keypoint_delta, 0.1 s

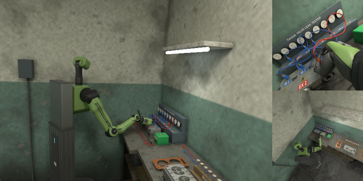R 175 610 1751, 29 44 85, 94 5 -35, 1, tips 18 35 105, 19 57 108, 7 45 63, -11 43 56. Base. Camera 1513, 1 16 99, 100 -5 0

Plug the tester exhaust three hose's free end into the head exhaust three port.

R500505500502503496494502499t503521486i505478482m500500500r500500500
